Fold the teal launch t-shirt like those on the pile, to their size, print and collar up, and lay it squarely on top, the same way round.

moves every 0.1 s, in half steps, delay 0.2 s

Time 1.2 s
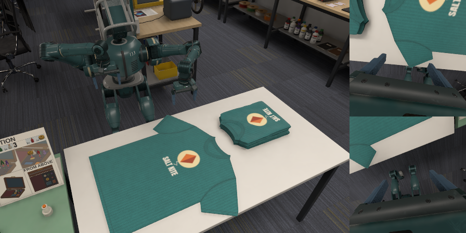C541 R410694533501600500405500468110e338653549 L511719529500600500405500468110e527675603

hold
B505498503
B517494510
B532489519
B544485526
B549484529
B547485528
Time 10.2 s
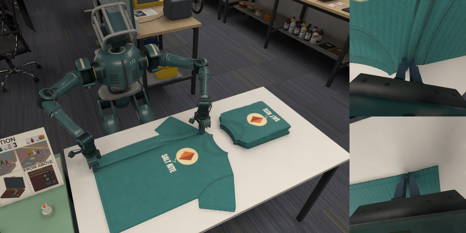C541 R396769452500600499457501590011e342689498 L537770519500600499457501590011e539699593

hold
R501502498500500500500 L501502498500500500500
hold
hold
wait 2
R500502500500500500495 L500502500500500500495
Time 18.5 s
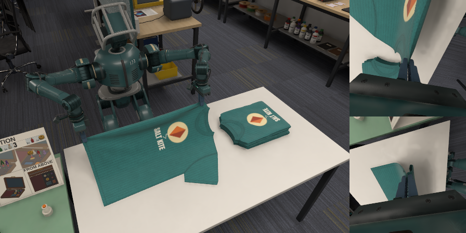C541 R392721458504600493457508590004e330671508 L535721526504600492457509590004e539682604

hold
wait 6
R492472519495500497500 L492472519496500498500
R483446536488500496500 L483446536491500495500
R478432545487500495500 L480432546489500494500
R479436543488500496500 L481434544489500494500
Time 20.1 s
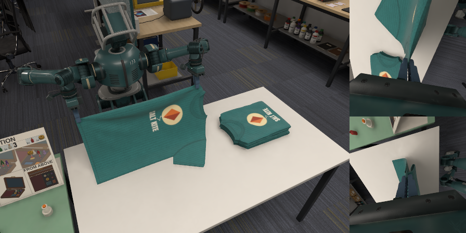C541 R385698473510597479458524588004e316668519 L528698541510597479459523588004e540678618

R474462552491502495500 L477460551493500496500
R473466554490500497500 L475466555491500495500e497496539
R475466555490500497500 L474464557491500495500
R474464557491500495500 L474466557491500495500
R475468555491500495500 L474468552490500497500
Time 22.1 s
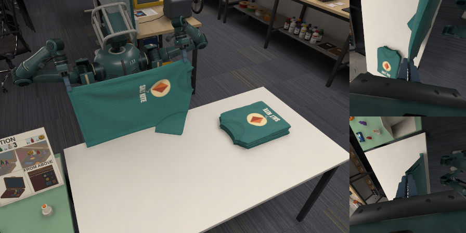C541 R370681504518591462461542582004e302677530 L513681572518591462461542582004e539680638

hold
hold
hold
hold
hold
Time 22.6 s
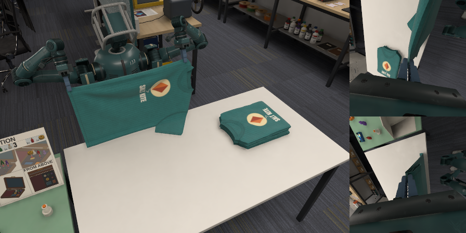C541 R370681504518591462461542582004e302677530 L513681572518591462461542582004e539680638

hold
hold
hold
hold
hold
hold
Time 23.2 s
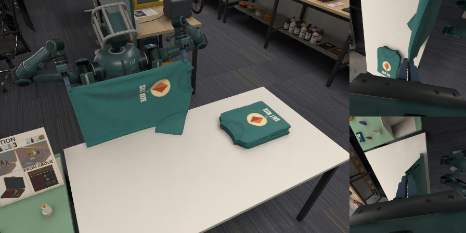C541 R370681504518591462461542582004e302677530 L513681572518591462461542582004e539680638

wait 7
L500498500
R500494500 L500494500
R498484499e499486502 L500484500e498482504
R500472500e497472501 L500472500e499468506
R499462502e498462499 L500460500e501460503
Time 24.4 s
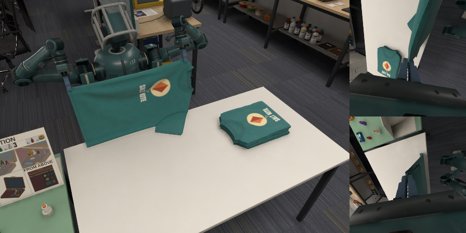C541 R370679504518591462461542582004e302676530 L513679572518591462461542582004e539678638

R499452502e500456500 L502452501e501456498
R500446500e503452499 L502446501e500452496
R500452500e503456499 L500452500e499454497
R500458500e500460500 L500458500e500458500
R500460500e499460502 L500460500e500460500
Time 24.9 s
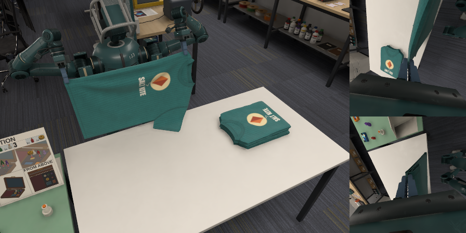C541 R370667504518591462461542582004e302664530 L513666572518591462461542582004e539666637

R500460500e499462502 L500460500e500462500
R500466500e498468499 L500466500e500466500
R498464499e498466499 L500464500e500464500
R498464499e497464501 L500464500e501462503
R500458500e500458500 L499458502e500460500
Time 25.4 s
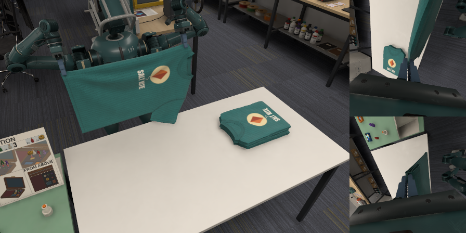C541 R370657504518591462461542582004e302654530 L513656572518591462461542582004e539656637

R500460500e500460500 L499460502e500460500
R500460500e500460500 L500460500e500460500
R500460500e500460500 L502460501e500460500
R500458500e500458500 L502458501e500460500
R500460500e500460500 L500460500e500460500
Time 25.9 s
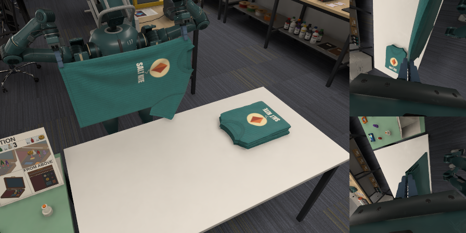C541 R370646504518591462461542582004e302643530 L513645572518591462461542582004e539645637

R500464500e497464501 L500464500e499462502
R500470500e496468503 L500470500e500466504
R500482500e495478502 L500482500e502478505
hold
hold
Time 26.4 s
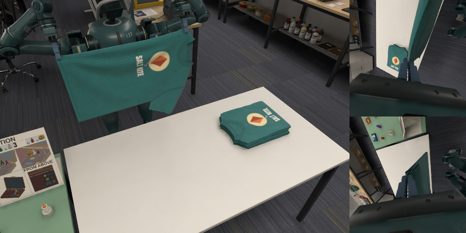C541 R370637504518590461461543582004e302634530 L513637572518591462461542582004e539636638

hold
hold
hold
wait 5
R493500512495500497500 L495500513495500497500
R486500526491500495500 L488502527489500494500
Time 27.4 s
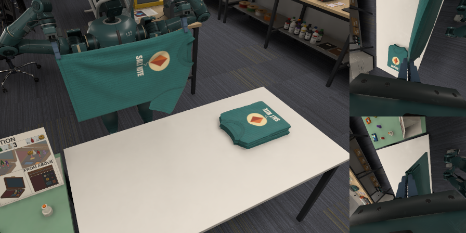C541 R370637504518591461461543582004e302634530 L513637572518591462461542582004e539636638

R482500533489500494500 L484500534488500493500
R485500533489500494500 L485500533489500494500
R487500529489500494500e490524506 L486502531489498494500
R488500527488500496500e492524502 L487502529489498494500
R491500518 L491500520492500498500
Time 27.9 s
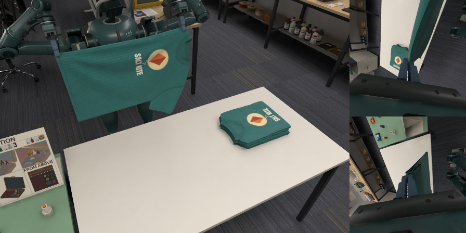C541 R367637511522586454463551578004e298640533 L510637579522586454463551578004e538640644

R496500507498500499500 L498500508
hold
hold
hold
hold
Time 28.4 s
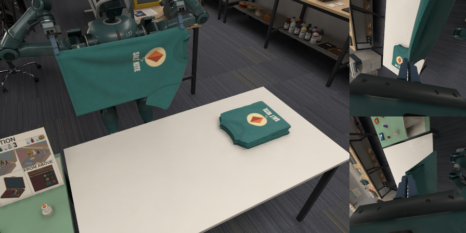C541 R365638514524584451464555576004e297642533 L508638582524583450464555575004e538642646

hold
hold
hold
hold
hold
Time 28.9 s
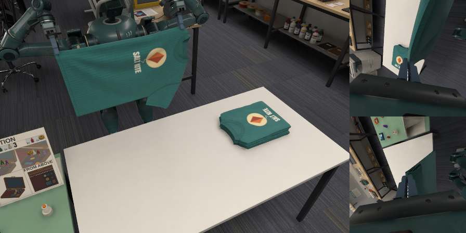C541 R365638514524584451464555576004e297642533 L508638582524584450464555575004e538642646

hold
hold
hold
hold
hold
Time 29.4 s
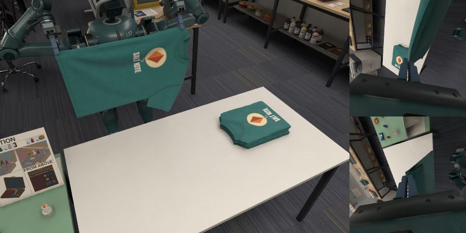C541 R365638514524584451464555576004e297642533 L508638582524584450464555575004e538642646

hold
hold
hold
hold
hold
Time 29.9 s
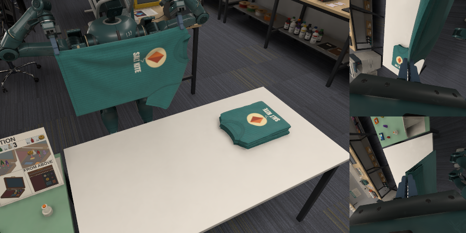C541 R365638514524584451464555576004e297642533 L508638582524584450464555575004e538642646

hold
hold
hold
hold
hold
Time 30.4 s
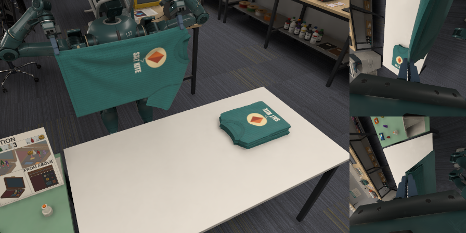C541 R365638514524584451464555576004e297642533 L508638582524584450464555575004e538642646

hold
hold
hold
hold
hold
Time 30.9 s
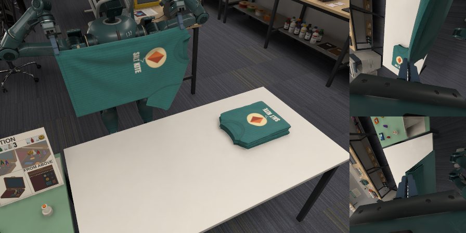C541 R365638514524584451464555576004e297642533 L508638582524584450464555575004e538642646

hold
L500500500
R500506500 L500506500
R500518500e500518500 L500518500e500516500
R498532499e501534498 L500532500e500530500
R498542499e500542500 L500542500e499540502
R500548500e498546504 L500548500e500544504
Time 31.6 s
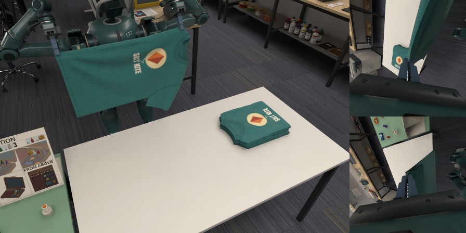C541 R365640514524584451464555576004e297646533 L508640582524584450464555575004e538646647

R500544500e499544502 L502544501e499544502
R500542500e500542500 L502542501e500542500
R500538500e500538500 L500538500e501538498
R500536500e500536500 L500536500e501536498
R499534502e500534500 L500534500e500534500
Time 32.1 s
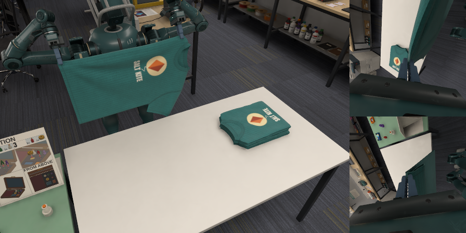C541 R365653514524584451464555576004e297658534 L508653582524584450464555575004e538657647

R500532500e500534500 L500534500e500532500
R500534500e500534500 L499534502e500534500
R500532500e500534500 L499532502e498532499
R498536499e500538500 L502536501e500536500
R498534499e500536500 L502534501e500536500
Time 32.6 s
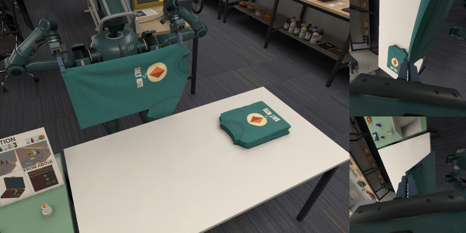C541 R365662514524584451464555576004e297667534 L508662582524583450464555575004e538667647

R500534500e500534500 L500534500e500534500
R500534500e500536500 L500534500e500534500
R500536500e500536500 L500536500e501536498
R500530500e501532498 L500530500e499530497
R500518500e504522497 L500518500e498520495
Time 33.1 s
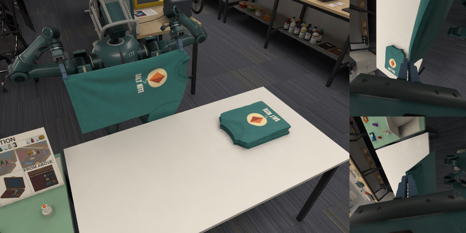C541 R365672514524584451464555576004e297677534 L508672582524583450464555575004e538676647

hold
hold
hold
hold
hold
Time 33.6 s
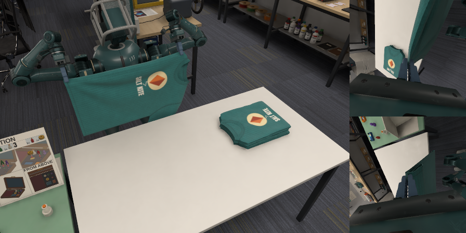C541 R365675514524584451464555576004e297679533 L508675582524584450464555575004e538679646

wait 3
R499500497 L501500498
R501500482504500502500 L503500481504500500500
R501500464505500503500 L504502463508500502500
R503504452507500504500 L503504452507500504500
R502504449507500504500 L501502451507500504500
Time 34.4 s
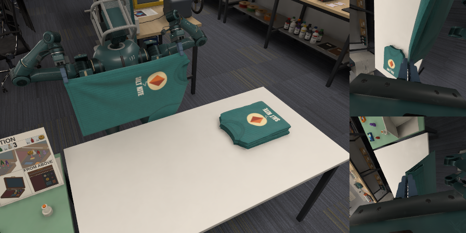C541 R365675510523585453463553577004e298679532 L509675578523585453463552577004e538677644

R502502449509500505500 L504502450509500505500
R503504447509500505500 L506504446510500503500
R508506447509500505500 L508506447510500503500
R510508448509500505500 L510508448509500505500
R511510449509500505500 L513512450509500505500e498484470
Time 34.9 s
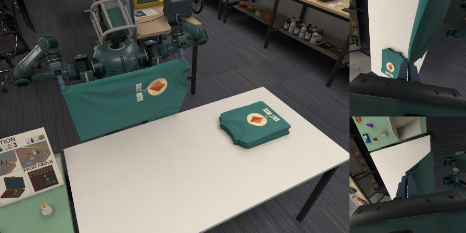C541 R367676496519590461461544581004e301677528 L510676564519590461462544581004e539670633

R513514450509500505500 L515516451509500505500
R515524451509502505500 L515522451509500505500
R515534451507500504500e514492487 L515532451510500503500
R515542451509500505500 L517542452510500503500
R516548454509500505500 L517550452509500505500
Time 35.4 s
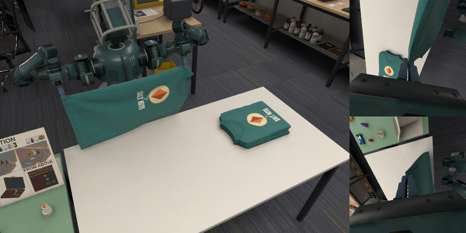C541 R371682483515594469460534585004e306674523 L514682551515594469460534585004e539668624

R518556453509500505500 L518556453509500505500
R516562454509500505500 L517560455509500505500
R516562454509500505500 L517562455509500505500e500508470
R517560455510500503500 L519562456510500503500
R519558456509500505500 L521558457510500503500
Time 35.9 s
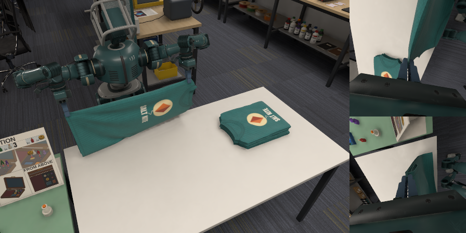C541 R375697470510597478458525587004e311674518 L518697538510597478458524588004e540671615

R520558459507500504500 L520556459507500504500
R520556459507500504500e528500477 L520558459507498504500
R517556459507500504500e531500476 L520558459505500503500
R517558459505500503500e531504476 L519558460505500503500
R518560462505500503500 L518558462505500503500
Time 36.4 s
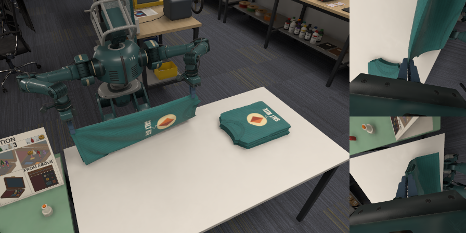C541 R381713458507599486457516589004e319675511 L524713526507599486457516589004e540674606

R518560462505500503500 L518560462507500504500
R518558462505500503500 L519560465508500502500
R514558465505500503500 L518558467506500501500
R514558465505502503500 L516558466505500503500e489516462
R516556466505500503500 L516558466505500503500
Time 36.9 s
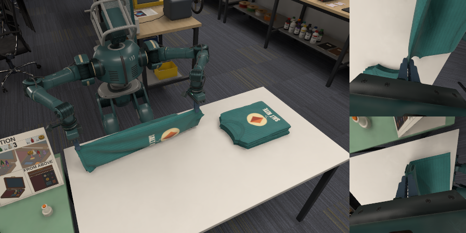C541 R386729448504600492457509590004e329678504 L529729516504600493457509590004e538680595

R515556467505500503500 L516556466504500502500
R514554469504500502500 L516554470504500502500
R513552468502500501500 L514552469
R512550470502500501500 L513552471503500499500
R512548473502500501500 L512550473503500499500
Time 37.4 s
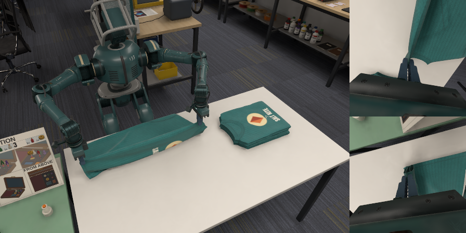C541 R390745439502600496457504590004e340684498 L533745508501600497457504590004e534686585

R511548474502500501500 L513548475502500501500
R511546474502500501500 L512546477502500501500
R512544477 L512544477
R511540479501500503500 L510540478502500501500
R509538480 L510538481e477518472
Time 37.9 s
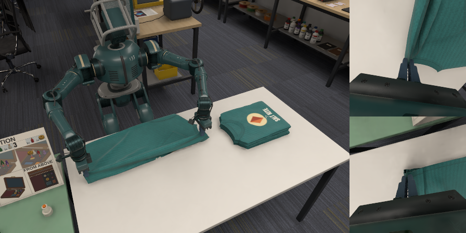C541 R393757432501600499457501590004e352692495 L537758501501600499457501590004e529693576

R508534481502500501500 L509534484e479514471
R504520488 L506520489501500498500
hold
R500500500
hold
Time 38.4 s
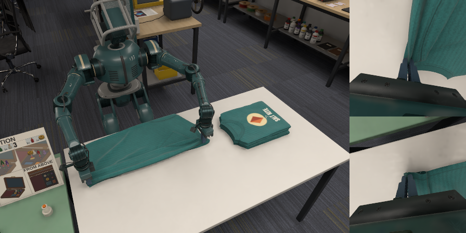C541 R395764429500600500457500590004e361697495 L538765497500600500457500590004e524697570

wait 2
B501500500
B509500500
B523500500
B538500500
B550500500
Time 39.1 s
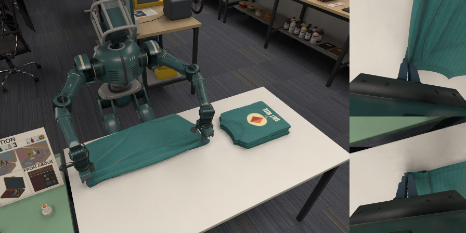C541 R397764425500600500457500590004e362697491 L540764494501600500457500590004e526697566

B556500501
B555500501
B549500500
B538500500
B524500500
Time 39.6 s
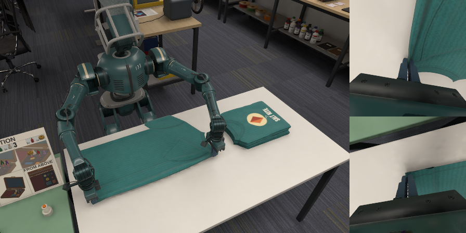C541 R409765400500600500457500590004e374697466 L552765468500600500457500590004e538697541

hold
hold
B500500500
hold
hold
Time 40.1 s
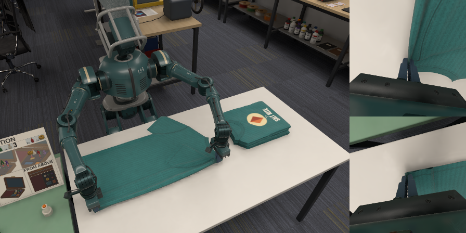C541 R411764395500600500457500590004e377697460 L555764463501600500457500590004e541697536

hold
hold
hold
R501504498 L502504496
R502508496 L503506495
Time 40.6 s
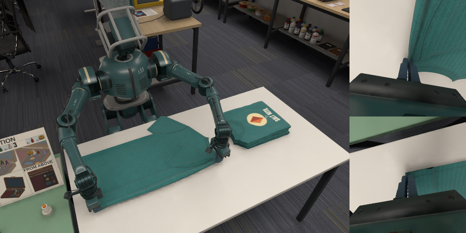C541 R412764394500600500457500590004e377697460 L555765463501600500457500590004e541697536

R504510493 L501508494
R504510493 L503508495
R503508495 L504508493
R501508494498500499516 L504508493497500501516
R502504492494500499500 L504504493494500499500
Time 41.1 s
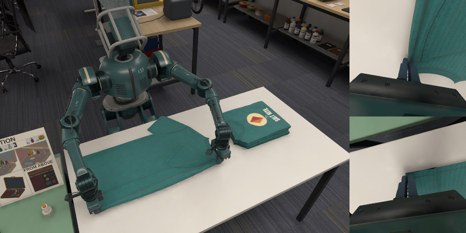C541 R413767393500600500457500590004e381699460 L556767461500600500457500590004e539699533

R501500494490500497523 L503500495491500495518
R502498496493500496500 L502498496493500496500
R502498496496500498512 L500498496496500498508
hold
R502500496500500500508 L502498496500500500508
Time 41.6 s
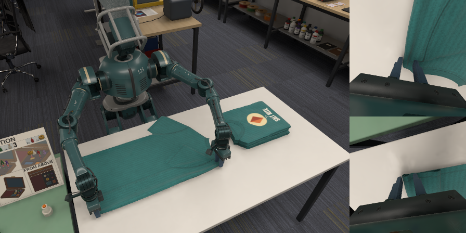C541 R413767391502600495457505590036e378698460 L556767460503600495457506590036e541698535

R502500496
R503498499500500500503 L501498498500500500503
R501492498 L499494497
R498488499500500500503 L499488497500500500503
R500486500 L500486500
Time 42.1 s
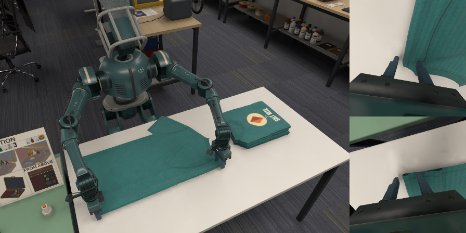C541 R413766391502600495457506590047e379698460 L557766459503600495457506590047e540698534

R500484500 L499484502
R498472504 L498470504
R496456507 L496456507
R495448509 L497448510
R495452509 L498452508
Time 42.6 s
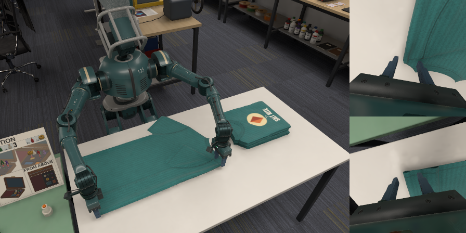C541 R413759391502600495457506590050e376694460 L556759460503600495457506590050e542695536

R497470505 L499470506
hold
hold
hold
hold
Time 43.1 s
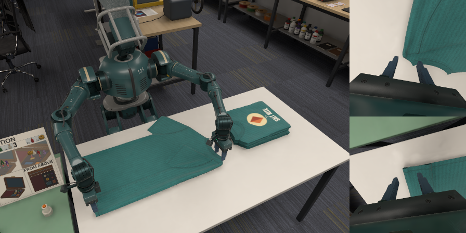C541 R413753392502600495457506590050e373691460 L556752461503600495457506590050e543691538

B497496500
B492488500
L498498499 B486480500
B481474500
B478470500
B478469500
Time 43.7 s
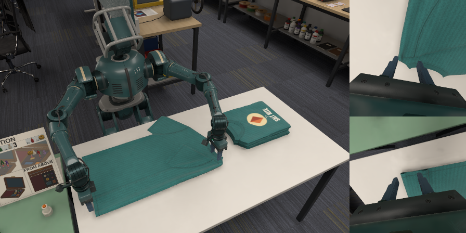C541 R404753394502600495457505590050e364691461 L547753462502600495457506590050e534692539

B479471499
B481474499
B485479500
B490486500
hold
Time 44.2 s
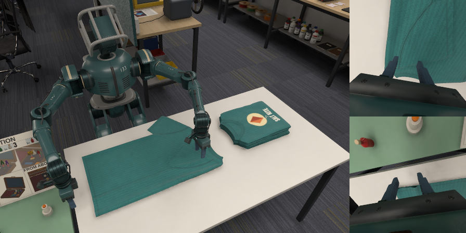C541 R385753397503600495457506590050e346691465 L528752465503600495457506590050e516692543

hold
hold
hold
hold
hold
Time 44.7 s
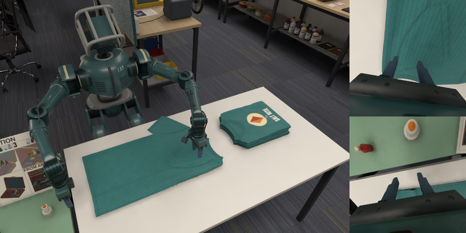C541 R384753398502600495457506590050e345691465 L527753466503600495457506590050e514692543

hold
R507498517 L490500519
R515498535502500501500 L479498539502500501500
R520496547504500502500 L473496551
R519496549 L469498554502500501500
R519498553504500502500 L468500560504500502500
